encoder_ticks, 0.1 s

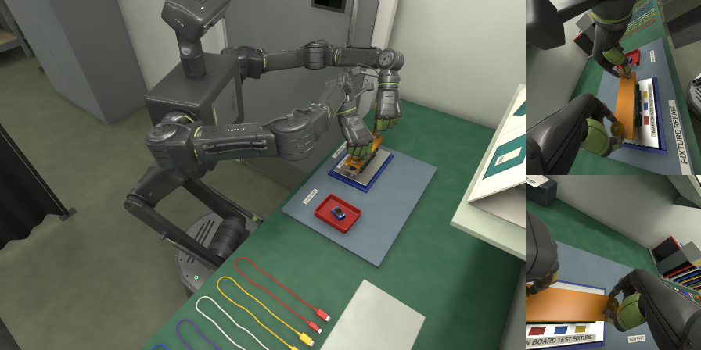R joints 101 -5 -97 79 -109 105 -56, 502 60 111, 2 2 -100, 73 -69 1, 13, tips 16 27 124, 17 64 126, 7 45 63, -10 43 56, -22 42 50. L joints 79 43 -64 76 104 -79 -48, 550 195 113, 1 0 -100, -20 98 0, 15, tips 15 -25 124, 15 -66 126, 6 -45 63, -10 -43 56, -22 -42 51. Torso joints 338. Base. Camera 490 -731 804, -25 65 -72, 95 32 -4
3195,1991,941,2943,803,3237,1407,13,16,27,124,17,64,126,7,45,63,-10,43,56,-22,42,50,2946,2536,1316,2915,3234,1144,1505,15,15,-25,124,15,-66,126,6,-45,63,-10,-43,56,-22,-42,51,338,0,0,2048

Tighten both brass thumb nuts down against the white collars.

3196,1995,942,2949,807,3240,1408,20,15,19,123,16,72,125,7,44,65,-10,42,58,-21,41,51,2947,2535,1316,2913,3236,1140,1497,24,14,-17,123,15,-75,125,6,-45,65,-10,-42,58,-21,-41,51,338,0,0,2048
